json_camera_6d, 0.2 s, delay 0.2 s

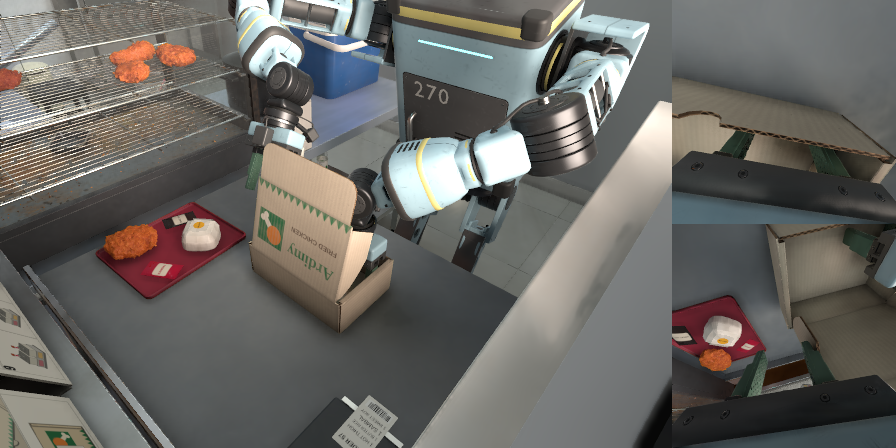R -149 -74 836, -29 95 9, 80 29 -53, 49. L 36 111 861, -3 79 61, 75 42 -51, 68. Base. Camera 630, 3 -79 -61
{"right": {"position": [-0.149, -0.074, 0.836], "rotation": [0.529, 0.083, 0.844, 0.799, 0.287, -0.529], "gripper": 0.049}, "left": {"position": [0.036, 0.111, 0.861], "rotation": [0.660, -0.442, 0.608, 0.751, 0.421, -0.509], "gripper": 0.068}, "base": [0.000, 0.000, 0.000]}

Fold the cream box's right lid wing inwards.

{"right": {"position": [-0.141, -0.025, 0.817], "rotation": [0.410, 0.309, 0.858, 0.817, 0.295, -0.496], "gripper": 0.049}, "left": {"position": [0.036, 0.123, 0.871], "rotation": [0.661, -0.447, 0.603, 0.750, 0.423, -0.508], "gripper": 0.068}, "base": [0.000, 0.000, 0.000]}
